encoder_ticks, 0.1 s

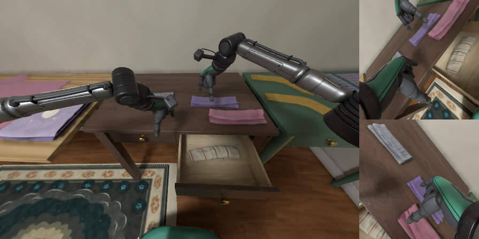R joints 100 26 -78 67 77 -73 22, 658 -104 888, -20 1 -98, 92 35 -18, 69, tips 15 -12 123, 15 101 125, 6 43 74, -10 40 66, -21 39 59. L joints 100 52 -86 122 64 -68 53, 484 59 868, -7 0 -100, -92 38 7, 72, tips 15 12 123, 15 -106 124, 6 -44 74, -10 -40 66, -21 -39 60. Torso joints 155. Base. Head 3 32. Camera 179 -22 1199, 70 6 -71, 5 -100 -3
3186,2342,1158,2815,2922,1217,2295,69,15,-12,123,15,101,125,6,43,74,-10,40,66,-21,39,59,3180,2642,1070,3440,2779,1272,2649,72,15,12,123,15,-106,124,6,-44,74,-10,-40,66,-21,-39,60,155,0,0,2048,2082,2411

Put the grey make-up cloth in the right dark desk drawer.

3187,2341,1158,2813,2922,1216,2295,70,15,-12,123,15,105,123,6,43,74,-10,40,66,-21,39,60,3180,2643,1071,3440,2781,1273,2648,71,15,11,123,15,-105,124,6,-44,74,-10,-40,66,-21,-38,61,155,24,45,2047,2082,2411
